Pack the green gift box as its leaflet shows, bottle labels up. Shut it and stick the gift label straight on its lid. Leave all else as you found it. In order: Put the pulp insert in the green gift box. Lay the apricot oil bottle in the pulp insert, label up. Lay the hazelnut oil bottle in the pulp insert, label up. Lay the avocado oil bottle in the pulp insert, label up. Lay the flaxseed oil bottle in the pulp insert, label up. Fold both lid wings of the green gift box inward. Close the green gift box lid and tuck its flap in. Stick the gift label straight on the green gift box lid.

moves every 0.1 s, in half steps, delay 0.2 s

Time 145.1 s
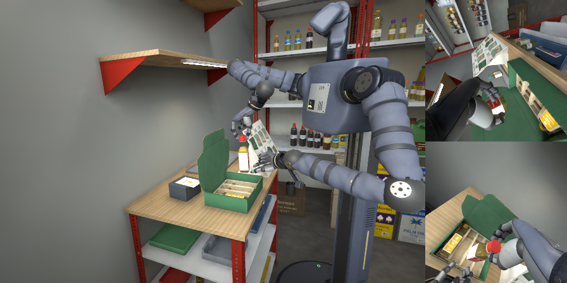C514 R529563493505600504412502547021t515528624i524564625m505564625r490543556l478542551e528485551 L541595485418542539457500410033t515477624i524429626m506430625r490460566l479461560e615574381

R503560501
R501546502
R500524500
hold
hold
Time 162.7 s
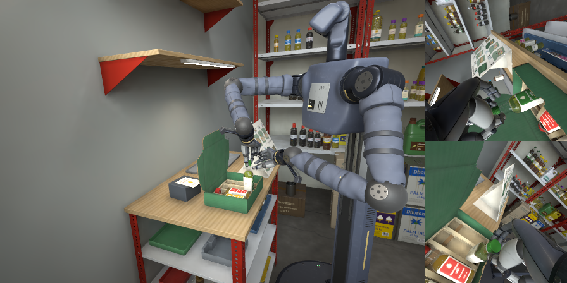C514 R535592503501600503541497591027t515525625i524568626m506567626r490543556l478542551e524508544 L544596499418542539457500410036t515478624i524428626m507427626r490460566l478461560e611580390

R500436500t500497500r500498506l500499503 L484508508
R500444500i499501500m500501500r500499504l501499505e504466509 L481510508
R500460500e504472502 L480510510
R500480500r500500502l501499504 L480510510
Rr500500502l500500502 L483508506
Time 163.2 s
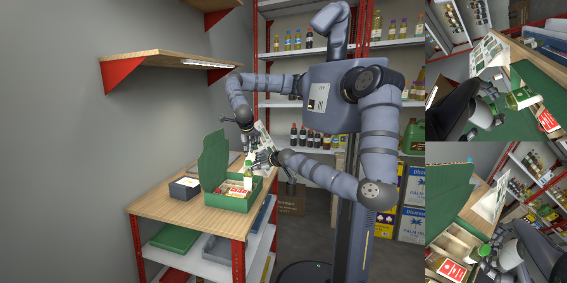C514 R535579503500600502541498591038t515520625i524573626m506574626r490541561l479540556e525500547 L540599501418542539457500410036t515478624i524428626m507427626r490460566l479461560e607580392

Rr500500502l500500502 L491506504
Rr500500502 L497502502
Rr500500502
Rr500500502
hold
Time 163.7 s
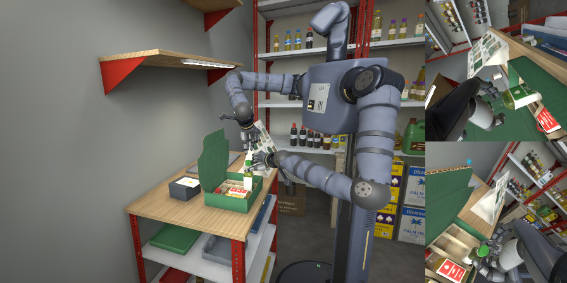C514 R535577503501600503541497591038t515520625i524573626m506573626r490540564l479539560e525498547 L536600503418542539457500410036t515478624i524428626m507427626r490460566l479461560e603580394

hold
R496492519500508500500t500496500i500504500m500504500 L501500502t500495500i500506500m500506500
R490484543499518503500 L499500503
R484474577498534504500t500497500 Li500506500m500506500
R479466607498548504500e534474621 Lt500496500i500506500m500506500
R475466623498556504500e549476635 Lt500496500i500506500m500506500
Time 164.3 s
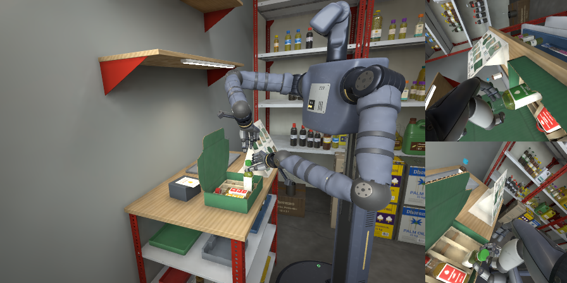C514 R534576507500600502547498588043t515517625i524576626m506576626r490540566l479539560e526497553 L536600503418542539457500410028t515475624i524432626m507432626r490460566l479461560e603580394

R475468626496562505500e564490639 L501500502t500496500i500506499m500506499
R476474625497568502500e575500630 Lt500501500i500501499m500506499
R477482622497572502500e582506616 Lt500496499i500504499m499503499
R478490617497574502500 Lt501487497i499506499m499504498r500500498l500500498
R478496612496574501500 Lt502479494i498510498m499507497r500500497
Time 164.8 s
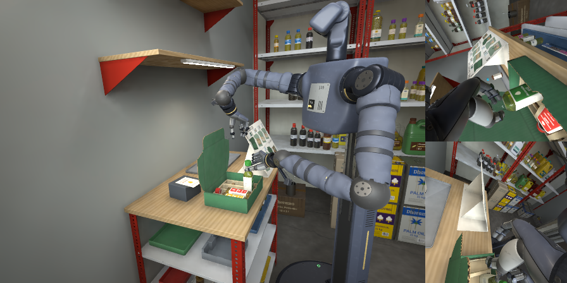C514 R527567539497600499586503551045t515517625i524577626m506577626r490540566l479539560e540494589 L537600503418542539457500410020t515473625i524437626m507439626r490460566l479461560e603580394

R479502607496574501500 Lt502478493i498511497m500509496l501500497
R478506602497574502500e572520556 L498500501i498512496m500510496r500500497
R479512597496574505500 L489496505495500492500r500500497l501499497
R477514593497574507500 L478494510491500482500
R475516590496574505500 L465494516488500474500r500500497l500500498
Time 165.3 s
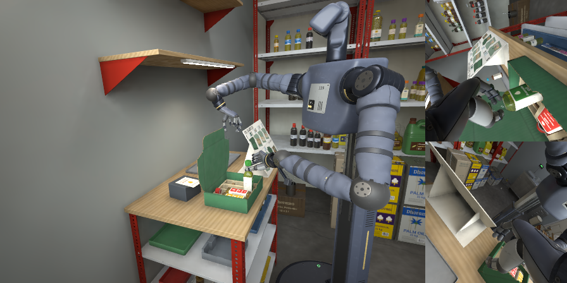C514 R520566569495600498598505482045t515517625i524577626m506577626r490540566l479539560e561500611 L536600503418542539457500410017t515471624i524438626m507439626r490460563l479461557e603580394

R476518587496574505500 L455494519484500468500l500500498
R477520582496574505500 L449498524478500459500i498512496r500499497l500500498
R477518579496574505500 L445504526477500453500
R480516575495574503500 L445514526474500445500r500499498l500499498e408460579
R480516572494574502500 L447524525472500442500
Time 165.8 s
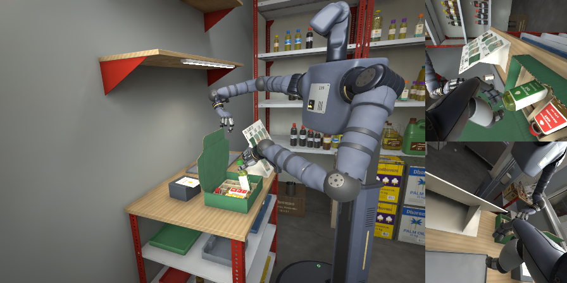C514 R514571594489599499562506422045t515517625i524577626m506577626r490540566l479539560e576507620 L527600507433567532457500410017t515471624i524438626m507439625r490460559l479460553e585576404

R481514570493574500500 L456534521473500448500
R484510567493574497500 L465538516479500461500r500499499l500499499
R486508564495574496500 L478544510485500474500e468470554
R489506560497572495500 L484546505492500484500e476474537
R489506557496572493500 L487544502498498497500r499499499e487484516
